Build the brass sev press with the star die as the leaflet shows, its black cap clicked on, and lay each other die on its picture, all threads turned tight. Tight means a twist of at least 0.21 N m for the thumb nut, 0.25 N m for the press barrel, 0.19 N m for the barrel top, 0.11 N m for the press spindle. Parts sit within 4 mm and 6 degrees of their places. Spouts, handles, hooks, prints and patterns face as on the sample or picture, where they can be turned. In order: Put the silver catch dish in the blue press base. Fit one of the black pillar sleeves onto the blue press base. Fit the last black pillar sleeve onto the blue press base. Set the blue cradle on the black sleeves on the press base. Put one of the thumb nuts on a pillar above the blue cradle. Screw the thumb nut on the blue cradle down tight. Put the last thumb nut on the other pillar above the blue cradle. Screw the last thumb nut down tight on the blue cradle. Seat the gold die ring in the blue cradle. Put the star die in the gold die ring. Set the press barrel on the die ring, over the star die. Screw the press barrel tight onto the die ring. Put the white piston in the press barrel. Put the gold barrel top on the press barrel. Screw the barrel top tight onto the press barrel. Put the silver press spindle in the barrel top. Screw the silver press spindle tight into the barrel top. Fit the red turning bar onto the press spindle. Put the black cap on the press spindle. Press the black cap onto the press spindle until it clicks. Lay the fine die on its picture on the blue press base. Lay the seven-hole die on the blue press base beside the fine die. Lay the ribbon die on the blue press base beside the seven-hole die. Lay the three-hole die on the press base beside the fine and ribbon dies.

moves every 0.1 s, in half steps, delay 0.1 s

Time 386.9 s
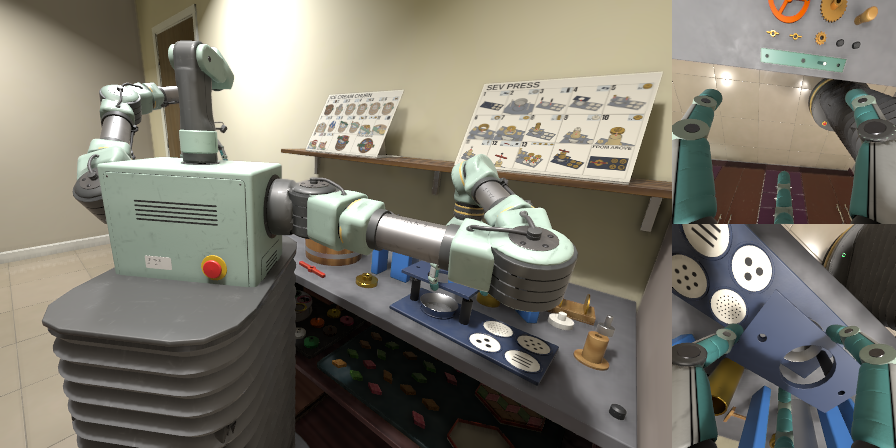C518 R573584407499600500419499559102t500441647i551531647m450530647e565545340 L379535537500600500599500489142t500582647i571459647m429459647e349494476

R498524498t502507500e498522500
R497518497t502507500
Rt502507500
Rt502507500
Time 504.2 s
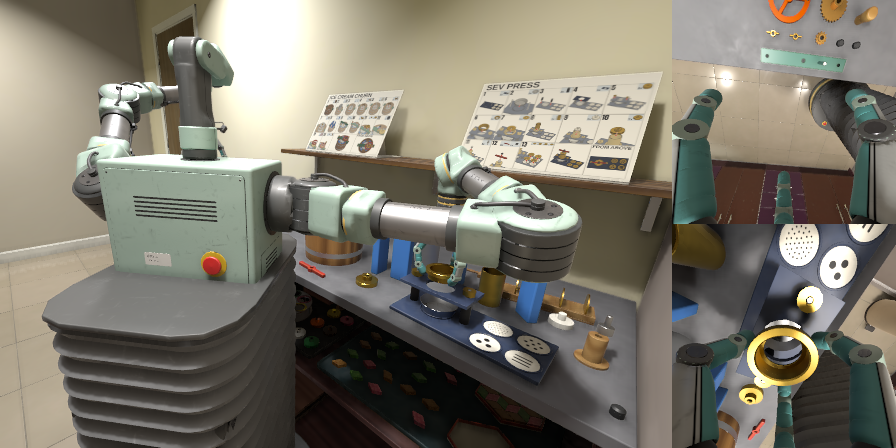C518 R566581412501600499424500435071t500455647i536522646m463522647e567537344 L379535537500600500599500489142t500582647i571459647m429459647e348493476

R501520496
R497510497
R498502498
Rt500512497i487493497m516490495
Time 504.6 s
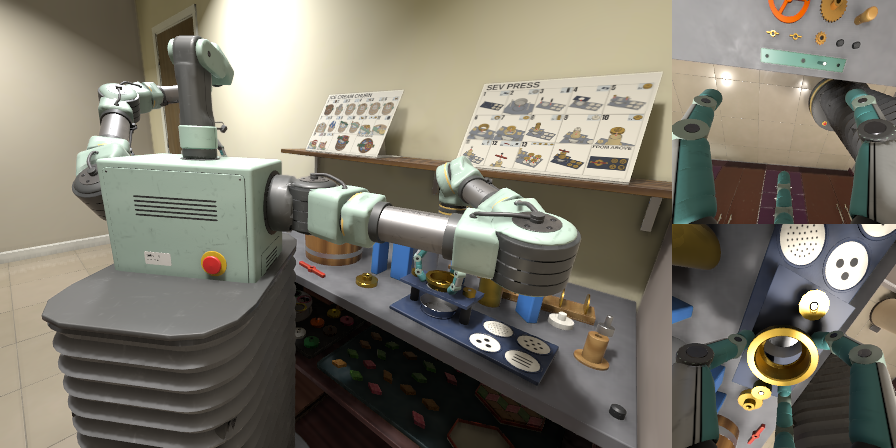C518 R567586411501600501424502435069t500455647i534521646m464522647e566540342 L379535537500600500599500489142t500582647i571459647m429459647e348493476

Ri489495498m515489495
hold
R498496498t500509499i492496499m511491498
Rt500503500i497498500m504497500
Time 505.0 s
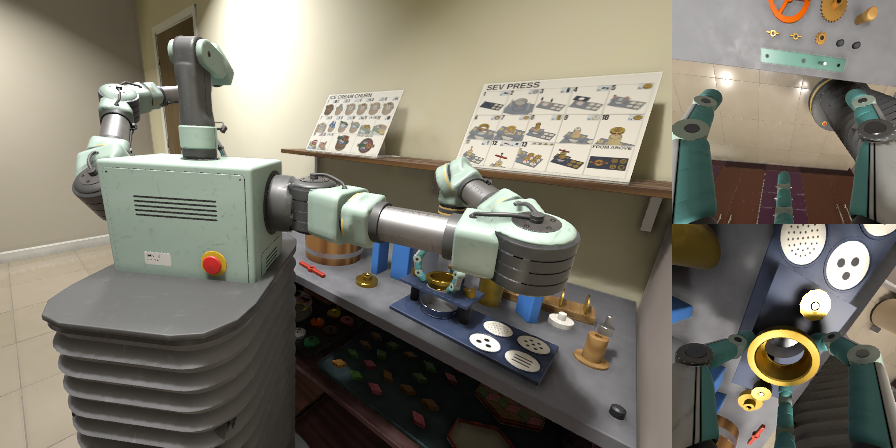C518 R567586412501600501424502435068t500455646i533520646m465523646e566540342 L379535537500600500599500489142t500582647i571459647m429459647e348493476

Rt500499500i501500500m499500500
Rt500498500i502501500m499501500
Rt500497500i503502500m498501500
Rt500496500i503502500m497502500
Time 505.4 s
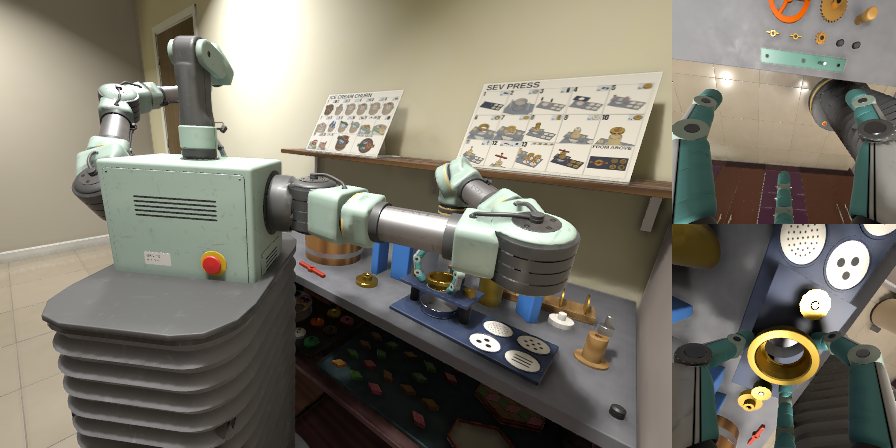C518 R566586412501600501424502435072t500453646i535521646m463524647e566540342 L379535537500600500599500489142t500582647i571459647m429459647e348493476

Rt500494500i508504500m493503500
Rt500497500m493502499
Rm495500499
Ri503501500m499499500
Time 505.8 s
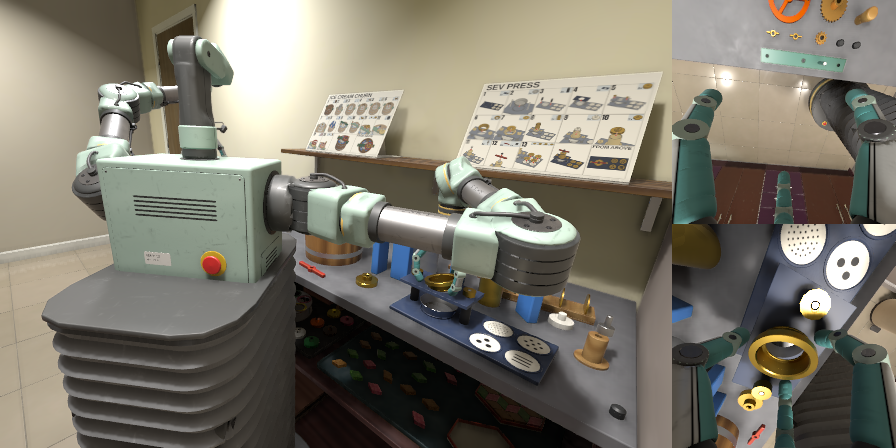C518 R566586412501600501424502435084t500448646i541525646m457526647e566540342 L379535537500600500599500489142t500582647i571459647m429459647e348493476

hold
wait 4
R500486498
R500472498
R498460498
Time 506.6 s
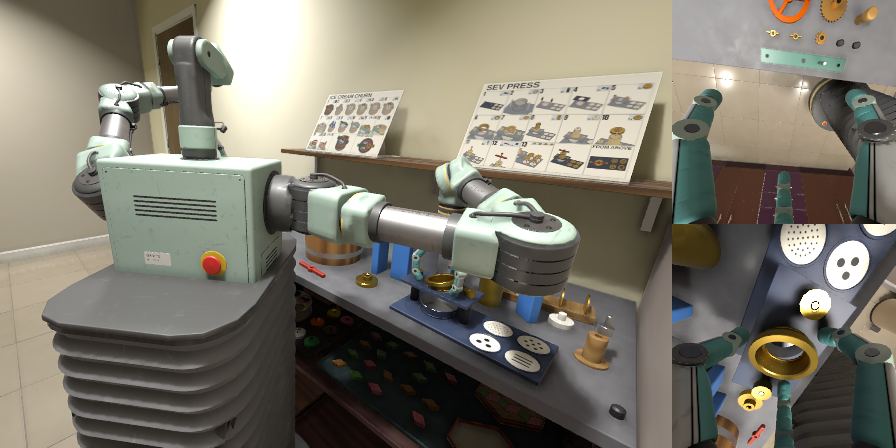C518 R567585412501600501424502435086t500448646i544525646m456526647e566540342 L379535537500600500599500489142t500582647i571459647m429459647e348493476

R498458498
R498470498
hold
R498494498
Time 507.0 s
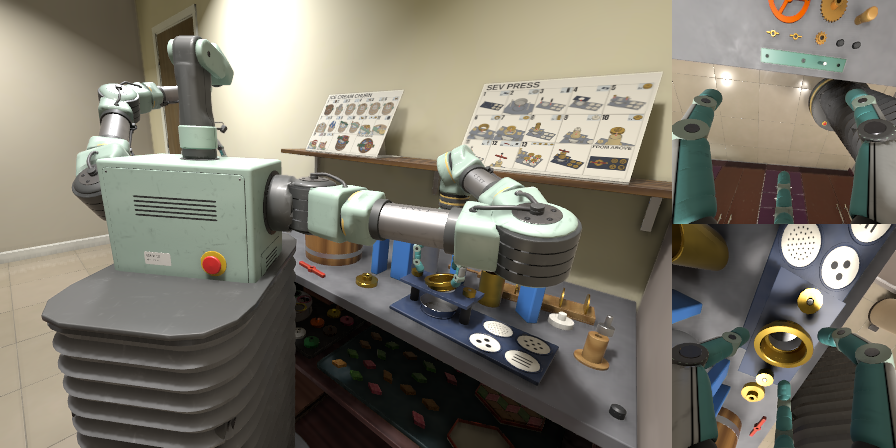C518 R567579412501600501424502435086t500448646i544525646m456526647e566537342 L379535537500600500599500489142t500582647i571459647m429459647e348493476

hold
hold
R498512498t500498500i503502500m497501500
R498526500
R498536500
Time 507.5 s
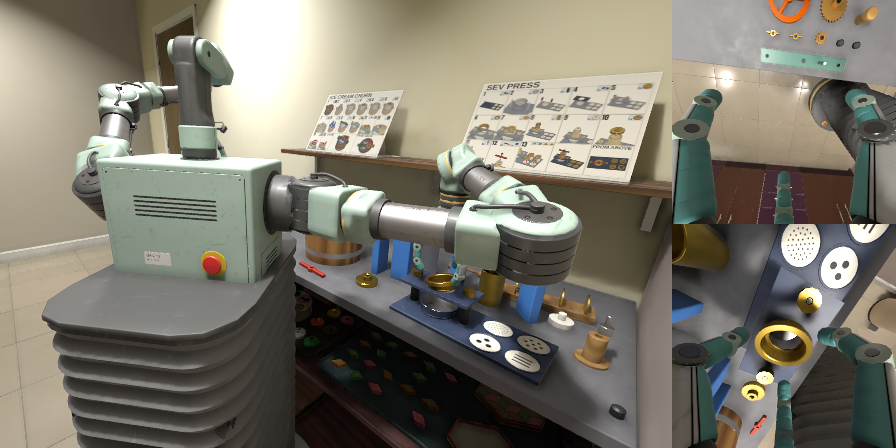C518 R567579412501600501424502435086t500448646i544525646m456526647e566537343 L379535537500600500599500489142t500582647i571459647m429459647e348493476

R500530500m499501500e502520502
R498518498
R498506498
R498500498
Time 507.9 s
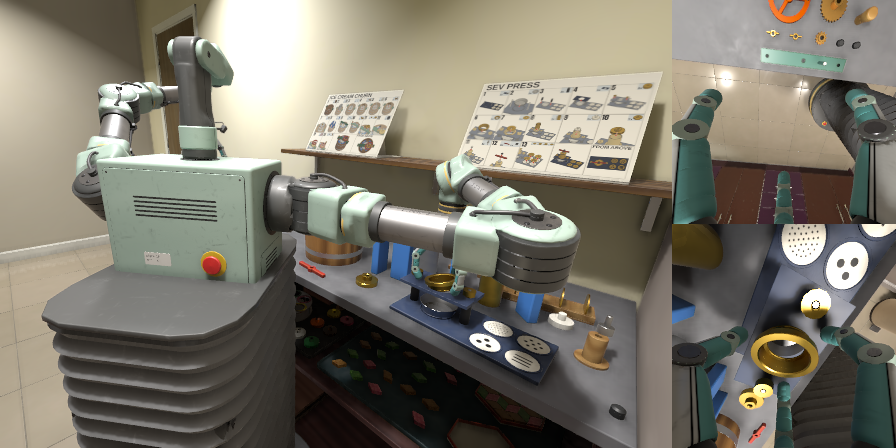C518 R567585412501600501424502435091t500447646i546527646m453527647e566540342 L379536537500600500599500489142t500582647i571459647m429459647e348493476

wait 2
Rt500505500i496498500m503498500
Ri496497500m504498500
Rt500505500i496497500m504498500
Rt500504500i496497500m504498500
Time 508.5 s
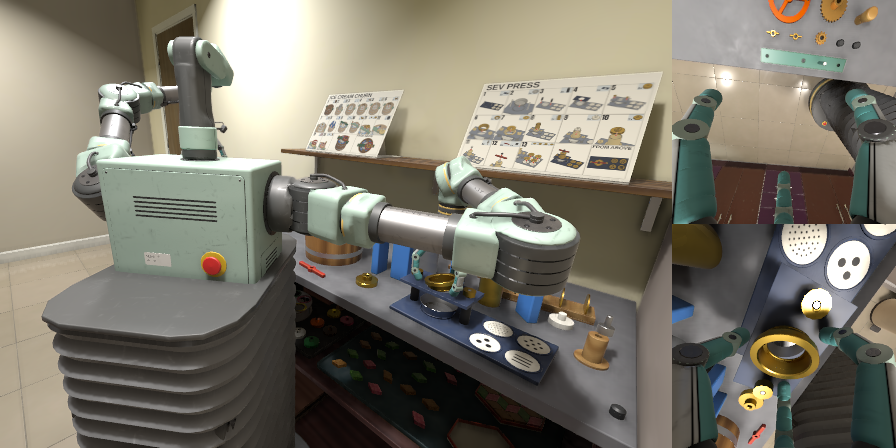C518 R567585412501600501424502435086t500450646i544526646m455526647e566540342 L379535537500600500599500489142t500582647i571459647m429459647e348493476

Rt500500501i499500500m500500499
Rt500504500i495497500m505497499
Rt500502500i498499500m503498500
Rt500504500i496498500m504498500
Rt500500501i500500501m501500500
Rt500499500i501500500
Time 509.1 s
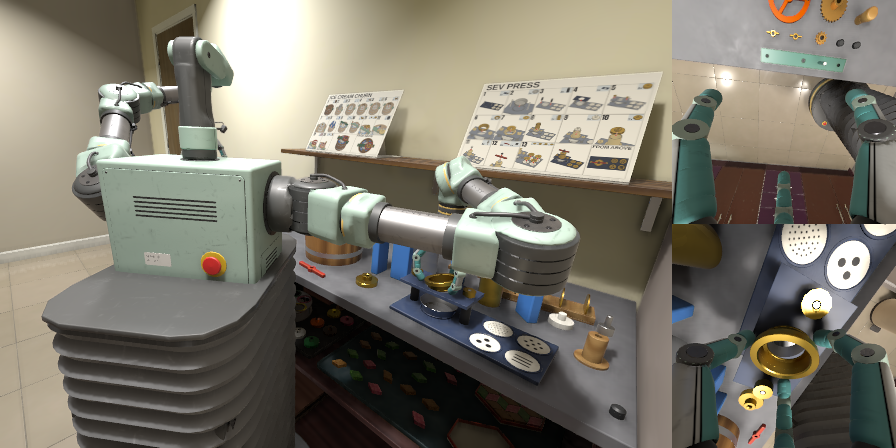C518 R567585412501600501424502435074t500455647i539522647m460523646e566540342 L379535537500600500599500489142t500582647i571459647m429459647e348493476

Ri501500500m501499500
Rt500500499
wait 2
Rt500495501i505503500m496502501
Rm495503501
Rt500496500m495503500
Rm498501500
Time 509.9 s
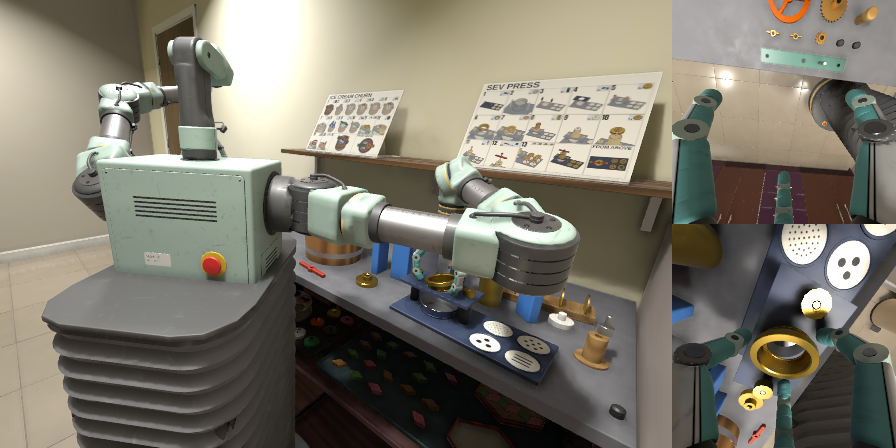C518 R567585412501600501424502435084t500450647i543525647m457525647e566540342 L379535537500600500599500489142t500582647i571459647m429459647e348493476

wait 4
R497490497
R497476497
R499464496
R497460497
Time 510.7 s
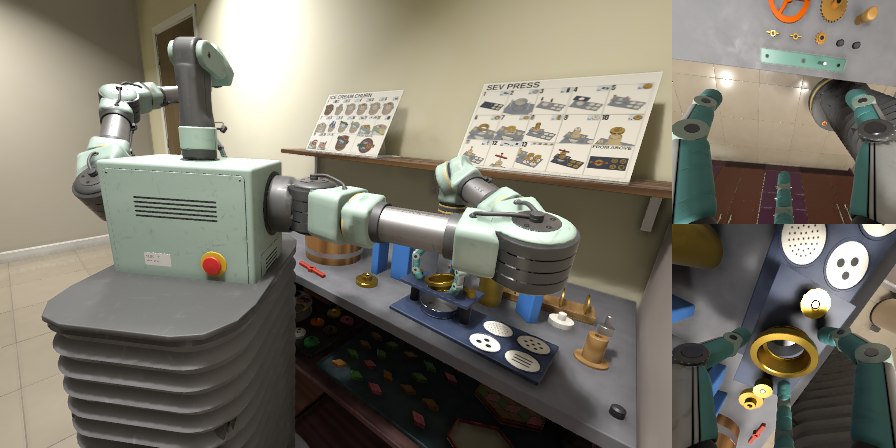C518 R567584412501600501424502435086t500449647i544525647m455526647e566540342 L379535537500600500599500489142t500582647i571459647m429459647e348493476

R497468497
hold
hold
R500496498
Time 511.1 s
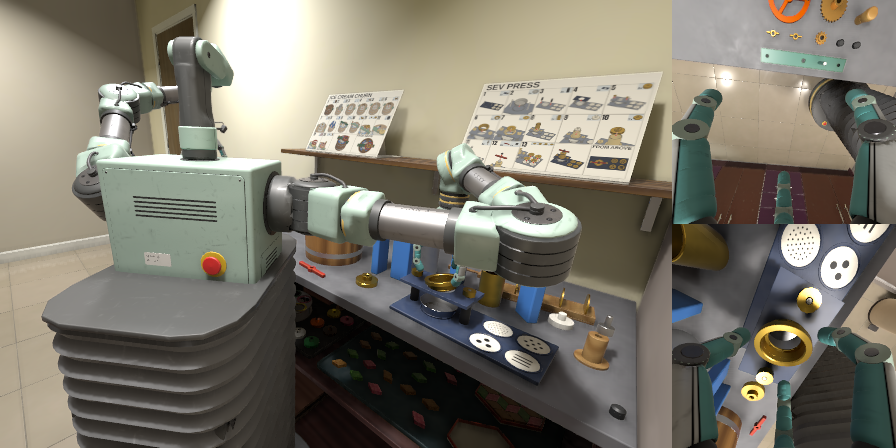C518 R566579412501600501424502435086t500449647i544525647m455526647e566537343 L379535537500600500599500489142t500582647i571459647m429459647e348493476

hold
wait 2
R498500500500476500500
R498504500498450500500
R498508502496432501500e506488507
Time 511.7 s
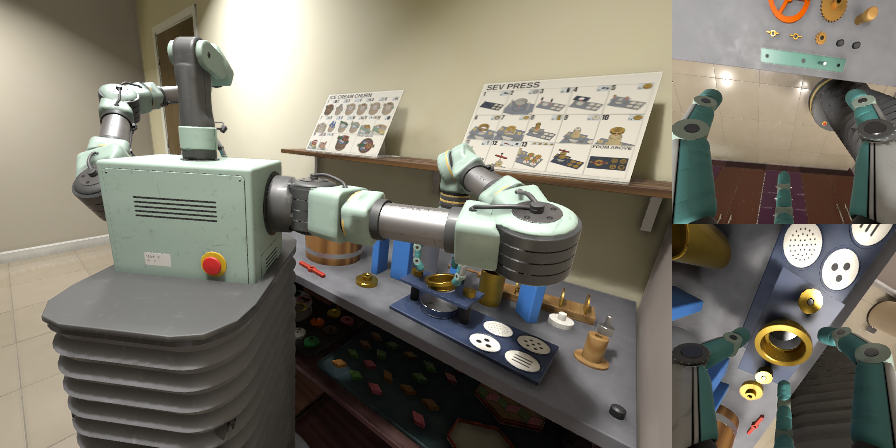C518 R567579412501600501428502430086t500449647i544525647m455526647e566537343 L379535537500600500599500489142t500582647i571459647m429459647e348493476

R498510502496430501500
R497512503498450500500
R493512504500470500500
R493508504
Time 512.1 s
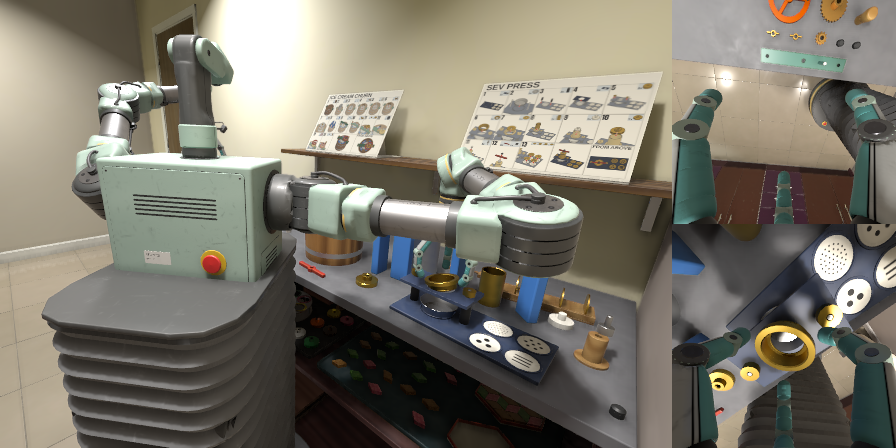C518 R566581412500600499458500409086t500449647i544525647m455526647e567535343 L379535537500600500599500489142t500582647i571459647m429459647e348493476

R493502504
R493500504
R493498504
hold
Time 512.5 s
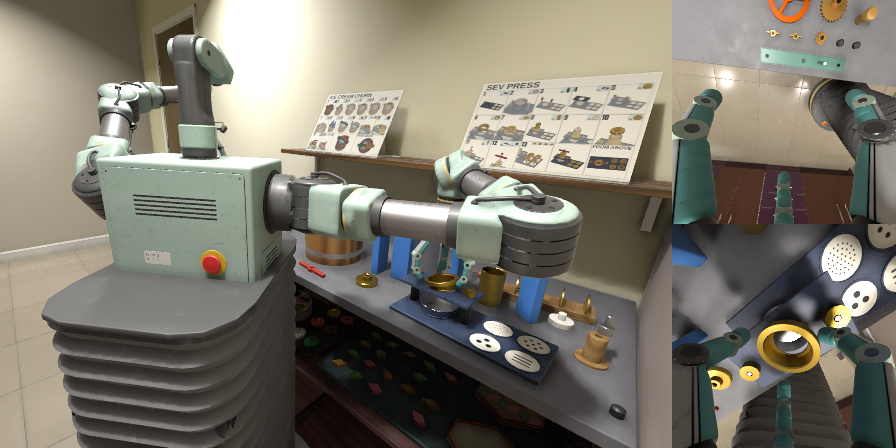C518 R565582413500600500461500408086t500449647i544525647m455526647e567535344 L379535537500600500599500489142t500582647i571459647m429459647e348493476

R498496498
R503492493
R508488488
R508480488
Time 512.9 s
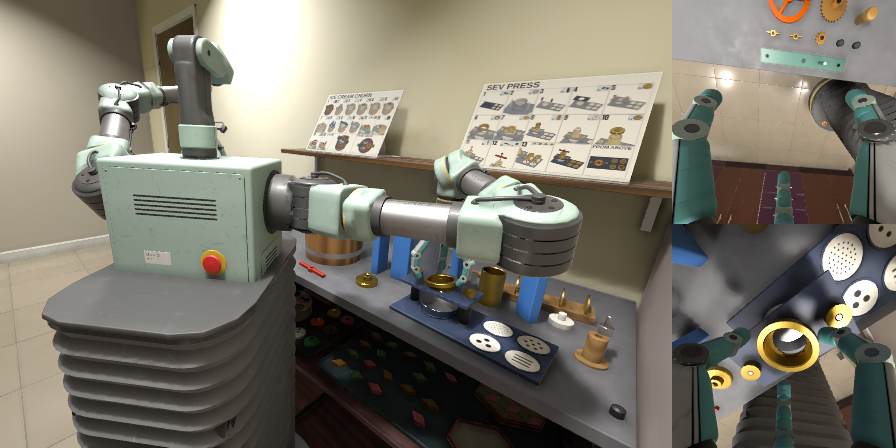C518 R565582414500600500461500408086t500449647i544525647m455526647e567535344 L379535537500600500599500489142t500582647i571459647m429459647e348493476

R506474490
hold
hold
R498494498
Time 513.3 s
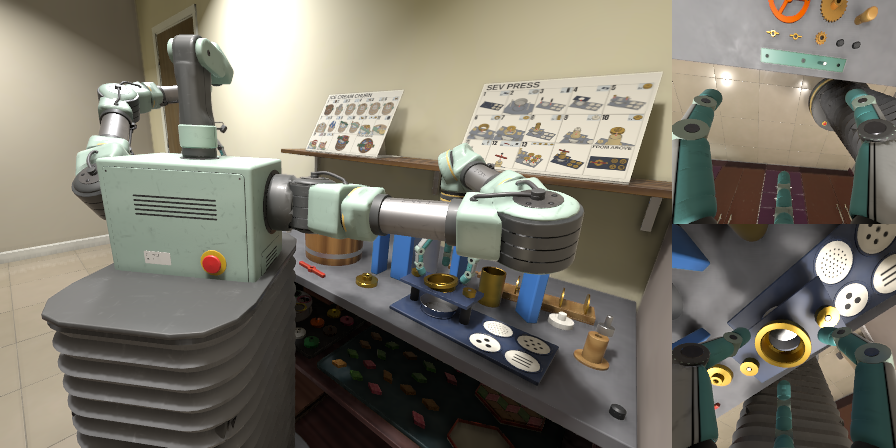C518 R567579412500600500461500408086t500449647i544525647m455526647e566533343 L379535537500600500599500489142t500582647i571459647m429459647e348493476

hold
hold
hold
R494504499492490493500
R490510502487482487500
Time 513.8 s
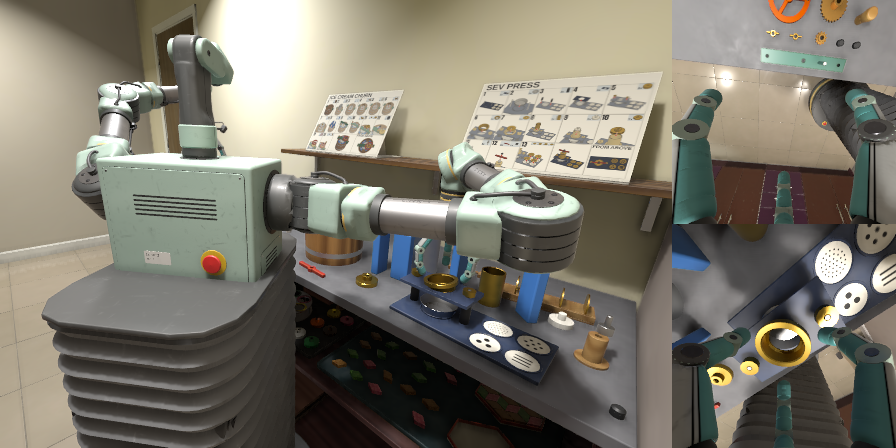C518 R567578412500600500460500408086t500449647i544525647m455526647e566533343 L379535537500600500599500489142t500582647i571459647m429459647e348493476

R486518503482476482500
R489522505484476481500
R492524500489484486500
R498522498494492493500
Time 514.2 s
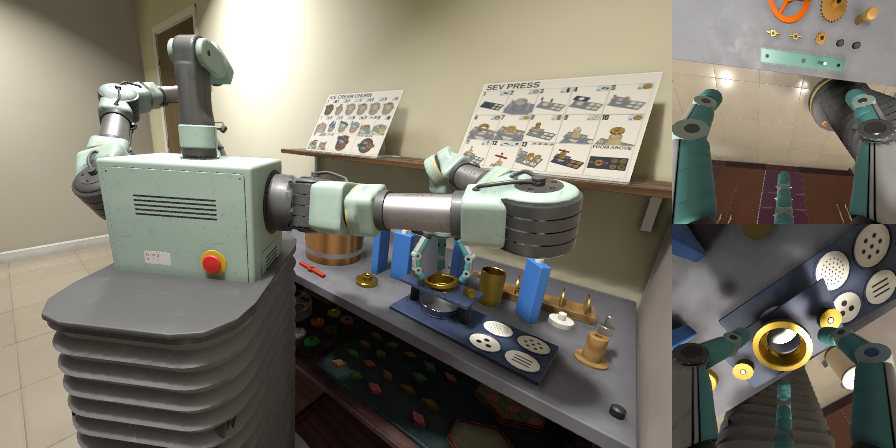C518 R565581413510599491471494404086t500449647i544525647m455526647e569530348 L379535537500600500599500489142t500582647i571459647m429459647e348493476

R499514496
hold
hold
R498498498
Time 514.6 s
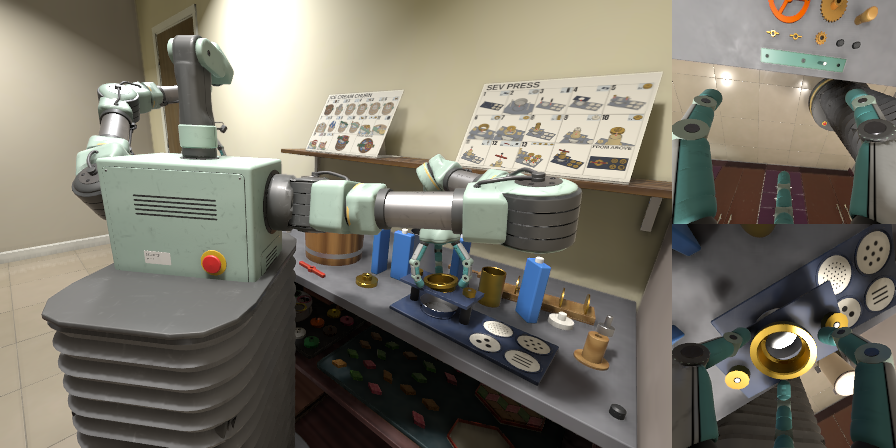C518 R565585412513599489475493404086t500449647i544525647m455526647e570529349 L379535537500600500599500489142t500582647i571459647m429459647e348493476

hold
Rt500504500i496498500m503498500
Rt500505500m504498500
Rt500505500i496498500
Rt500505500i496498500m500500499
Rt500505500i496498500
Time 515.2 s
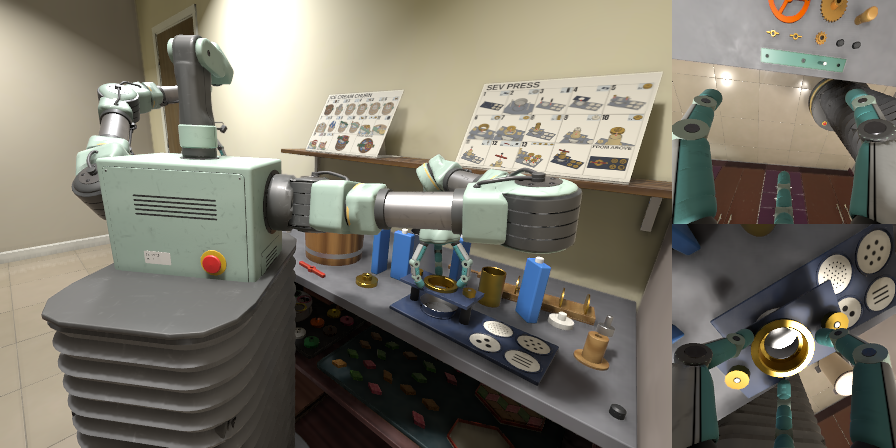C518 R565585412513599489475493404080t500454647i541524647m457525647e570529349 L379535537500600500599500489142t500582647i571459647m429459647e348493476

Rt500499500i496498500
Rt500498500i496497500
Ri495497500
hold
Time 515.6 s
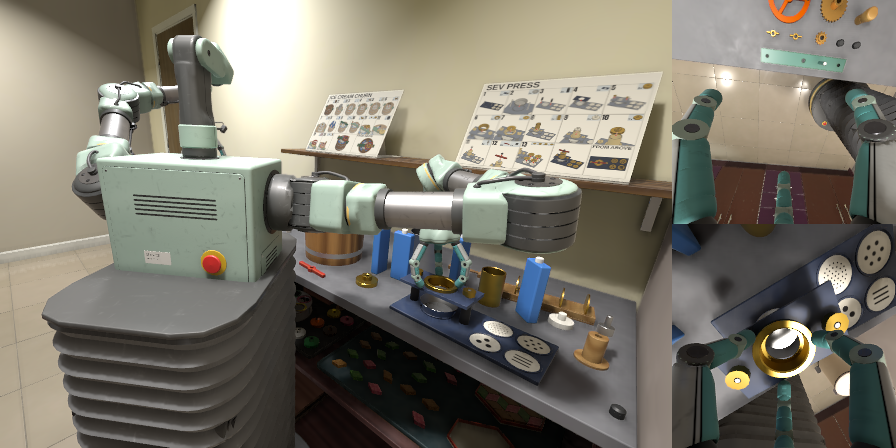C518 R565585412513599489475493404077t500454647i537521647m456526646e570529349 L379535537500600500599500489142t500582647i571459647m429459647e348493476

Ri495498500
Ri495497500
Ri495497500
Ri495497500
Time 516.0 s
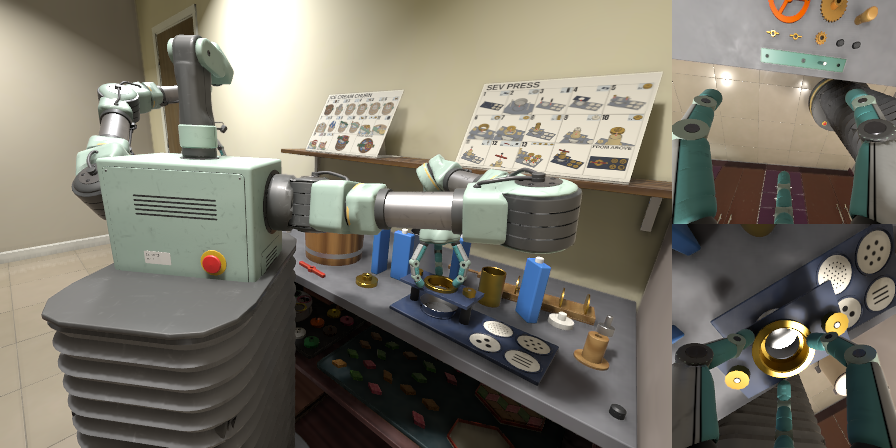C518 R565585412513599489474493404073t500454647i532518647m456525646e570529349 L379535537500600500599500489142t500582647i571459647m429459647e348493476

Ri495497500
Ri495497500
Ri495497500
Ri495497500
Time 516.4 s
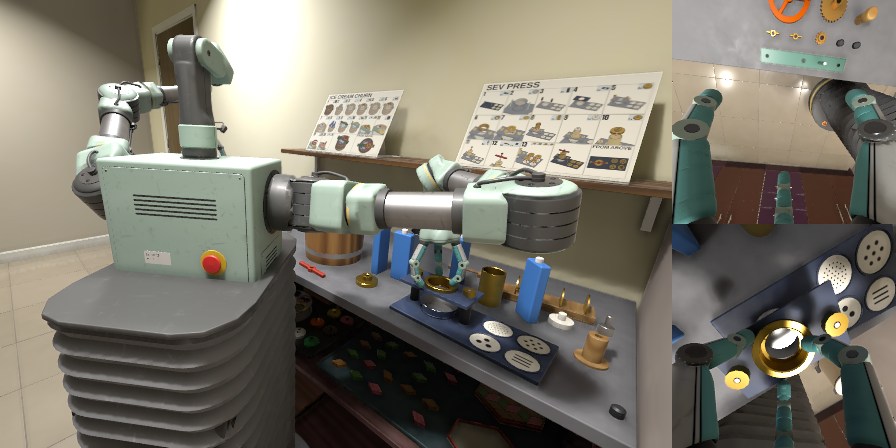C518 R565585412513599489475493404068t500454647i526515647m456525646e570529349 L379535537500600500599500489142t500582647i571459647m429459647e348493476

Ri495497500
Ri495497500
Ri495497500
Ri495497500
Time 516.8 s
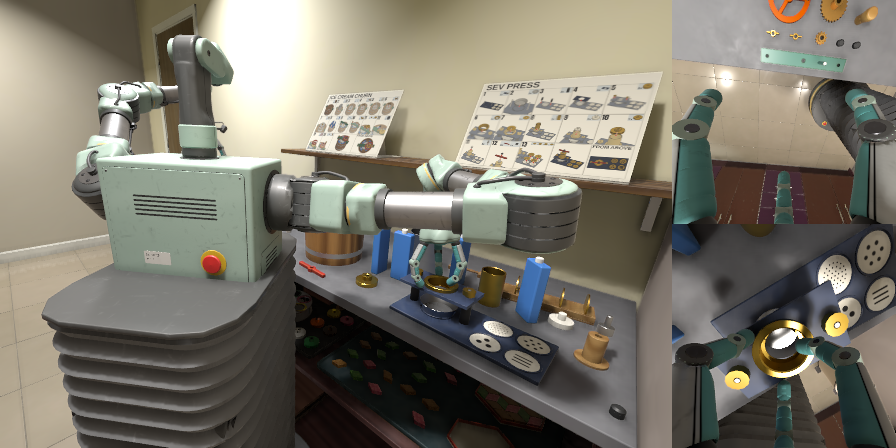C518 R565585412513599489475493404064t500454647i520512647m456525646e570529349 L379535537500600500599500489142t500582647i571459647m429459647e348493476

Ri495497500
Ri495497500
Ri495497500
Ri495497500
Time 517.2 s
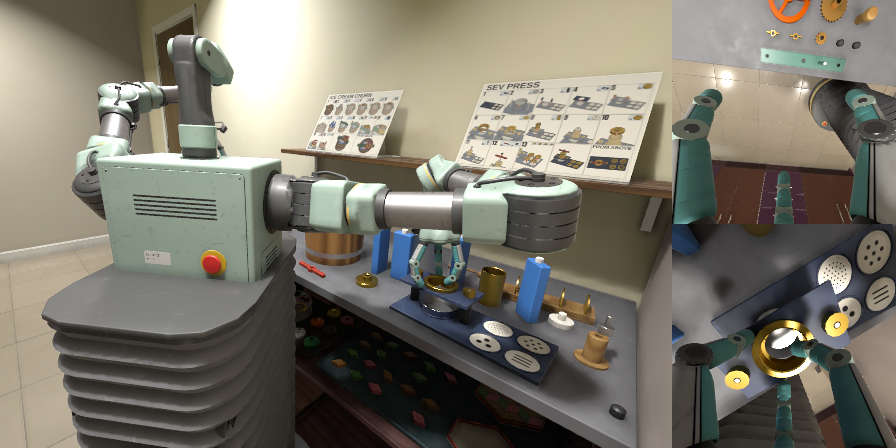C518 R565585412513599489475493404060t500454647i514508647m456525646e570529349 L379535537500600500599500489142t500582647i571459647m429459647e348493476

Ri495497499
Ri495497499
Ri495497500
Ri496498500
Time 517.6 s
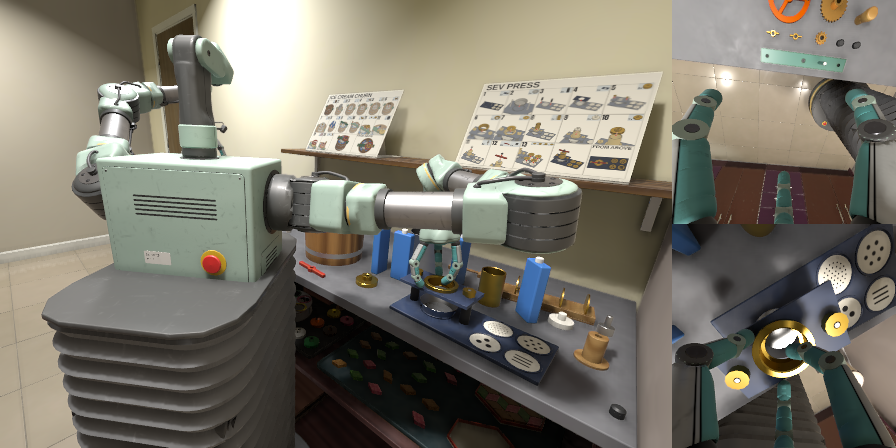C518 R565585412513599489475493404056t500454647i510505647m456525646e570529349 L379535537500600500599500489142t500582647i571459647m429459647e348493476

Rt500501500
Rt500505499i496498497m506496500
Rt500509499i493496495m511494499
Rt500511498i490494492m515491498
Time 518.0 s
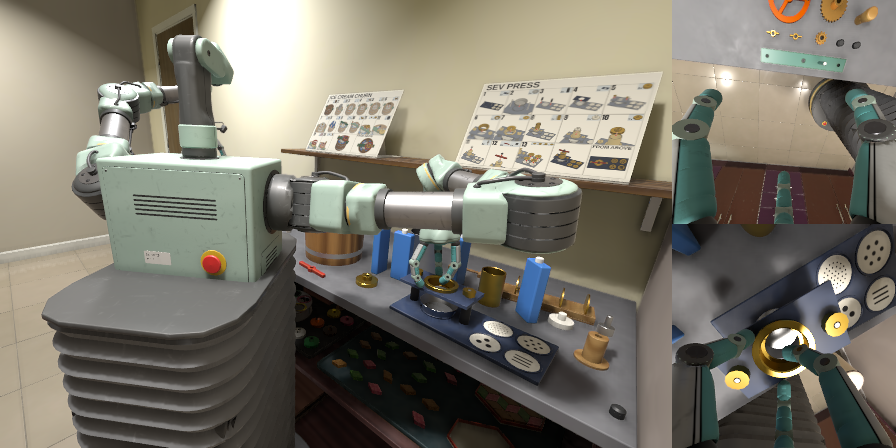C518 R565585412513599489475493404051t500455647i505503646m456525646e570529349 L379535537500600500599500489142t500582647i571459647m429459647e348493476

Rt500508499i495497496m511493499
Ri498499500m504497500
hold
Ri500500502
R499498496
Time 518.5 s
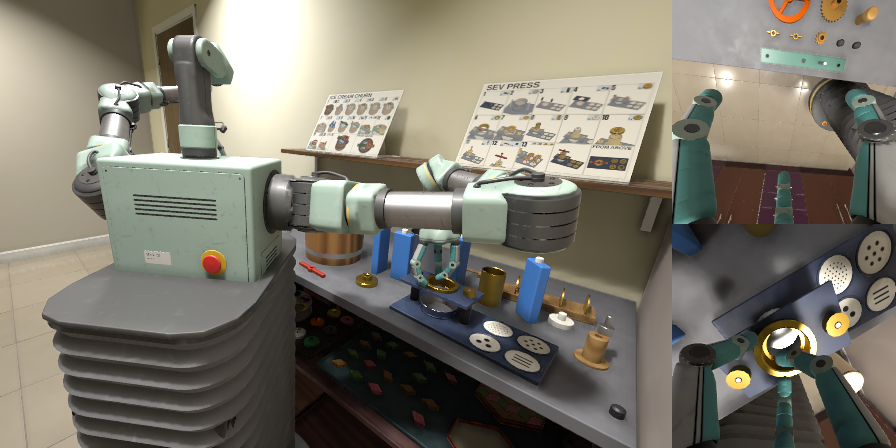C518 R565585413513599489475493404041t500459646i498499643m464521646e570529349 L379535537500600500599500489142t500582647i571459647m429459647e348493476

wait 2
Rt500503500m502498500
Rt500499500m501500500
Rt500499500i502501500m499501500
Rt500497500i503502500m497502500
Rt500497500i504503500m496502500
Rt500492500i512507502m493504500
Rt500489500i524514503m492504500
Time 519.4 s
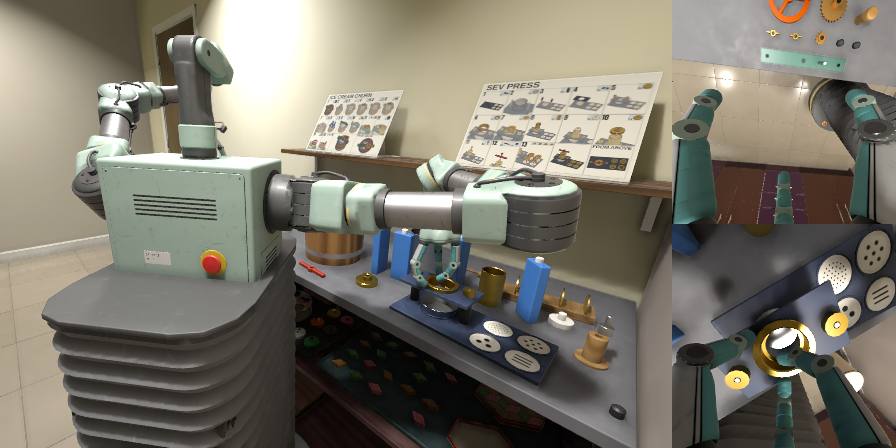C518 R565585412513599489474493404044t500455646i500500642m462523646e570529349 L379535537500600500599500489142t500582647i571459647m429459647e348493476

Rt500493500i530517503m494503500
Rt500499500i530517502
Rt500505500i521512501m499500500
R498494498502500502500t500506500m502498500
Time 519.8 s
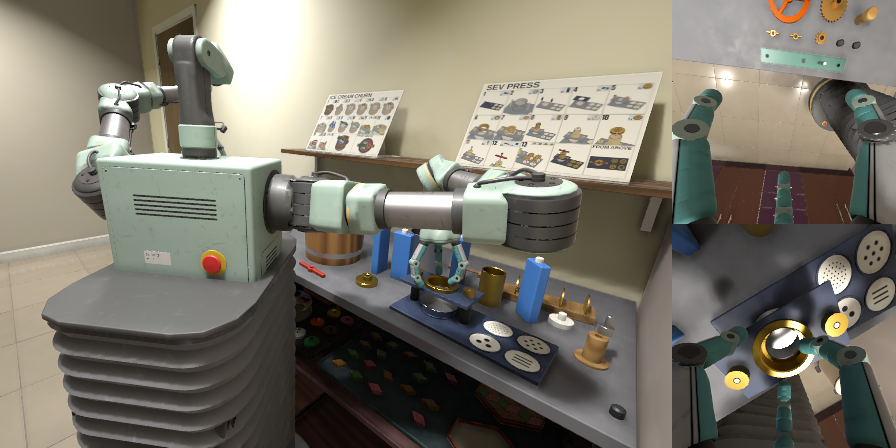C518 R565585412513599489474493404076t500446646i528516646m455526646e570529349 L379535537500600500599500489142t500582647i571459647m429459647e348493476

R500488498505500505500t500506500m504497500e496512493
R500478498508500510500m505497500
R501472496511500514500
R499468496514500515500
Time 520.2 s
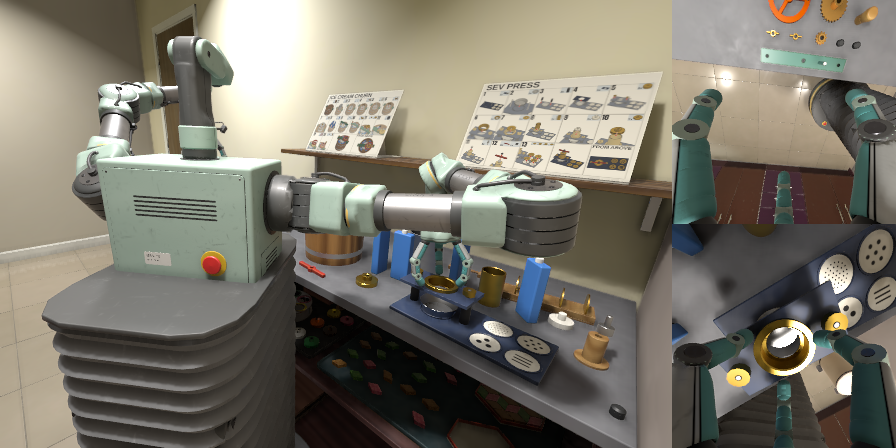C518 R565584412510599492475494403078t500453646i539523646m458524646e569531348 L379536537500600500599500489142t500582647i571459647m429459647e348493476

R499470496514500515500
R500476498511500512500
R500484498
hold
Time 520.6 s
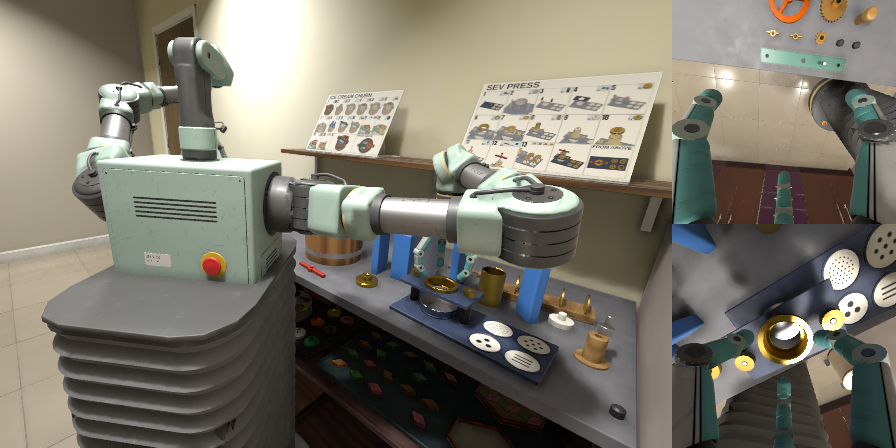C518 R565579412501600499475499403076t500454646i539523646m459523646e567532343 L379535537500600500599500489142t500582647i571459647m429459647e348493476

hold
hold
hold
R531492511501488496500t500508500i493496500m507496500
R565488524504476491500t500512500i490494500m510494500
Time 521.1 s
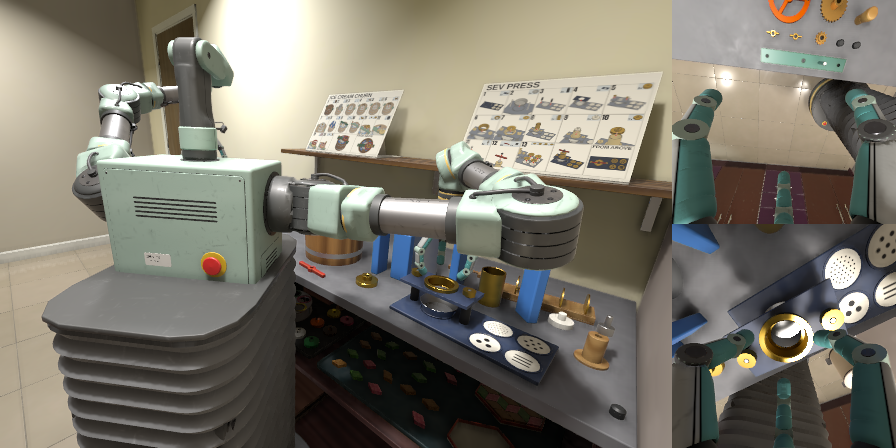C518 R566578412500600500475500403076t500454646i539523646m460523646e566532343 L379535537500600500599500489142t500582647i571459647m429459647e348493476

R599482541505464485500t500512500i490494500m510494500e520480534
R613482549506458482500t500512500i490494500m510494500e524486542
R620482553506454482500t500512500i490494500m510494500
R621486557506452482500t500512500i490494500m510494500
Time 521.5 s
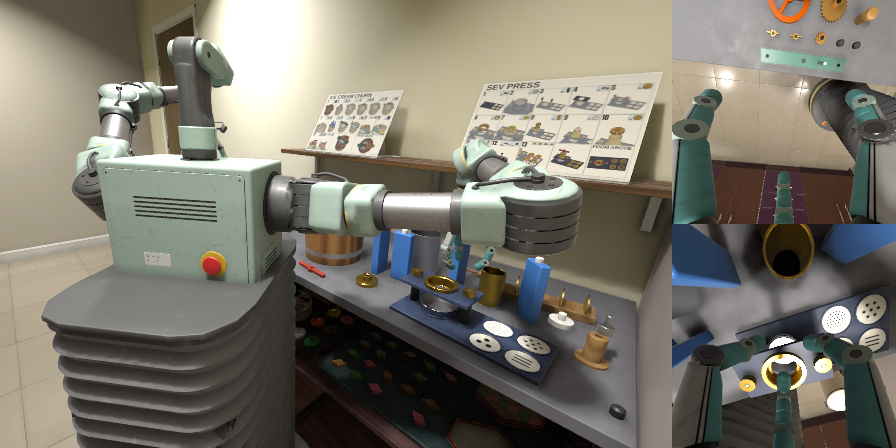C518 R583576420508600504496504400047t500469647i527516646m471516646e569529348 L379535537500600500599500489142t500582647i571459647m429459647e348493476

R618488560508450480500t500505500i491494500m510494500
R615492565508448480500t500505500i496498500m504498500
R615496567508446480500t500503500i496498500m504498500e528512559
R617500564508444480500t500503499i497499499m503499499e528518563
